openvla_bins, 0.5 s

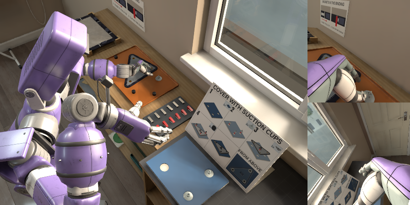R -2 45 777, 46 -15 87, 69 68 -25, 96, tips 15 -12 123, 21 106 124, 4 106 125, -13 107 122. L -18 -180 1618, 74 37 55, 9 77 -64, 14, tips 15 -26 124, 15 -67 126, 6 -43 74, -10 -40 66. Base. Camera 1195, -1 -64 -77

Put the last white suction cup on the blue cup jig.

128 128 128 128 128 128 255 128 128 128 128 128 128 128 128 128 128 128 128 151 142 146 128 128 128 38 128 128 128 128 128 128 128 128 128 128 128 128 128 128 128
